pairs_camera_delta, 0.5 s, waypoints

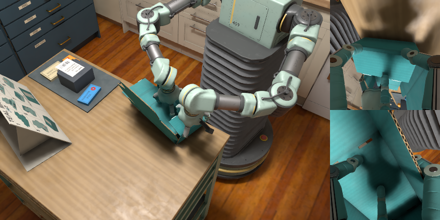R 28 -21 1328, 12 44 89, 93 26 -25, 80, tips 0 -54 146, 41 19 147, -42 14 142. L 95 49 1172, 1 35 94, -31 89 -33, 79, tips 0 42 145, 49 -27 148, -39 -23 146. Base. Camera 1031, -1 -64 -77

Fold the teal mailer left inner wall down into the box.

R: position x=-3 y=+4 z=+12 rotation rx=+2.1 ry=+0.2 rz=-0.1 grip=-3 index index_x=-6 index_y=-2 index_z=-1 middle middle_x=-2 middle_y=+2 middle_z=+4 | L: position x=+0 y=+3 z=+19 rotation rx=+7.7 ry=+2.8 rz=+5.8 grip=-4 thumb thumb_x=+0 thumb_y=+6 thumb_z=+4 index index_x=-9 index_y=+5 index_z=-1 middle middle_x=-1 middle_y=+0 middle_z=+0 | base forward=+0 left=+0 turn_left=+0.0
